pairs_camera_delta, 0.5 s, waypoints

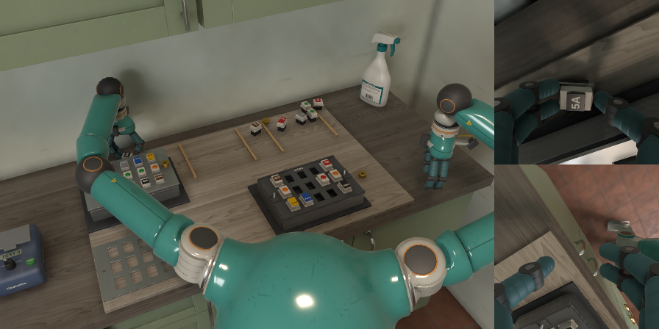R 467 30 1181, 3 75 66, -10 66 -74, 45, tips 0 -31 145, 12 30 146, -12 31 147. L -376 -34 1446, 3 75 66, 99 4 -9, 34, tips 0 26 145, 12 -25 147, -12 -25 147. Base. Camera 1880, -3 -75 -66

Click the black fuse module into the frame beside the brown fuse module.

R: position x=+0 y=+0 z=+0 grip=+1 thumb thumb_x=+0 thumb_y=+0 thumb_z=+0 index index_x=+0 index_y=+0 index_z=+0 middle middle_x=+0 middle_y=+0 middle_z=+0 | L: position x=+0 y=+0 z=+0 rotation rx=+0.1 ry=+0.0 rz=+0.0 grip=-21 thumb thumb_x=+0 thumb_y=-15 thumb_z=-3 index index_x=+0 index_y=+12 index_z=-2 middle middle_x=+0 middle_y=+12 middle_z=-2 | base forward=+0 left=+0 turn_left=+0.0
